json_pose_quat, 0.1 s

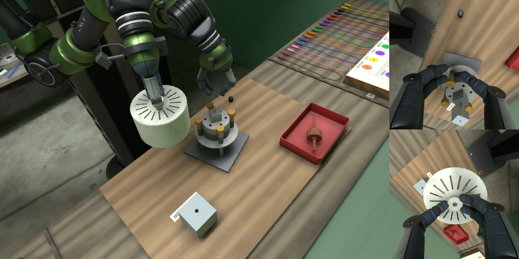R 469 -68 313, -1 0 -100, -88 48 1, 19, tips 0 -19 145, 12 18 145, -12 18 146. L 441 144 180, -3 -1 -100, 92 40 -3, 22, tips 0 20 145, 12 -20 147, -12 -19 146. Base. Camera 841 -254 658, -53 39 -75, 69 72 -11
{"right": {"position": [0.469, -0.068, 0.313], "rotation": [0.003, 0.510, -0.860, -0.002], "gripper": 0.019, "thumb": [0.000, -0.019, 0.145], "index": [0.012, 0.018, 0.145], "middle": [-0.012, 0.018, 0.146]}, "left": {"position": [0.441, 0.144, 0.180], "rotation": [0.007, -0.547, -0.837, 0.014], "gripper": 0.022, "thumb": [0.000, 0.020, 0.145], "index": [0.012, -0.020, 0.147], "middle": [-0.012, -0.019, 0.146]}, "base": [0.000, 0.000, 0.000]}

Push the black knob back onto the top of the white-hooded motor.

{"right": {"position": [0.480, -0.007, 0.343], "rotation": [0.004, 0.508, -0.861, -0.006], "gripper": 0.005, "thumb": [0.000, 0.003, 0.136], "index": [0.012, -0.001, 0.137], "middle": [-0.012, -0.001, 0.138]}, "left": {"position": [0.424, 0.193, 0.143], "rotation": [0.016, -0.529, -0.848, 0.029], "gripper": 0.024, "thumb": [0.000, 0.021, 0.146], "index": [0.012, -0.021, 0.147], "middle": [-0.012, -0.020, 0.146]}}
